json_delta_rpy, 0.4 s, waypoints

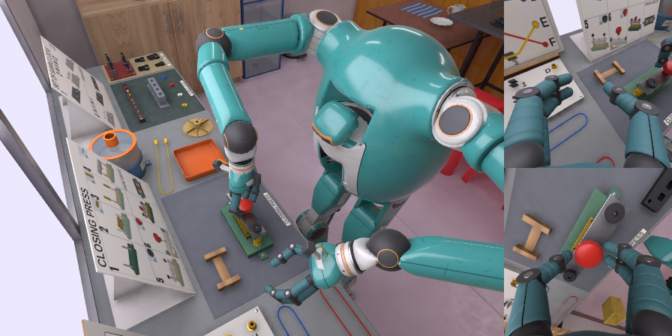R 425 6 112, -1 0 -100, -82 -57 1, 46, tips 0 -32 146, 12 31 147, -12 31 147. L 476 236 160, 66 -48 -58, -58 -81 0, 45, tips 0 31 146, 12 -31 147, -12 -30 147. Base. Camera 672 495 809, -34 -61 -71, -87 49 -1

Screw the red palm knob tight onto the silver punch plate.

{"right": {"position": {"x": -0.5, "y": -0.6, "z": 0.6}, "rotation": {"roll": 0.3, "pitch": -0.1, "yaw": 32.9}, "grip": 0.27, "thumb": {"thumb_x": 0.0, "thumb_y": 6.5, "thumb_z": 0.0}, "index": {"index_x": 0.0, "index_y": -6.2, "index_z": 0.0}, "middle": {"middle_x": 0.0, "middle_y": -7.7, "middle_z": 0.0}}, "left": {"position": {"x": 0.0, "y": -0.2, "z": 0.8}, "rotation": {"roll": 0.0, "pitch": -0.1, "yaw": -0.1}, "thumb": {"thumb_x": 0.0, "thumb_y": -0.1, "thumb_z": -0.1}, "index": {"index_x": 0.0, "index_y": -0.1, "index_z": -0.1}, "middle": {"middle_x": 0.0, "middle_y": -0.1, "middle_z": -0.1}}, "base": {"forward": -0.7, "left": -0.1, "turn_left": 0.0}}
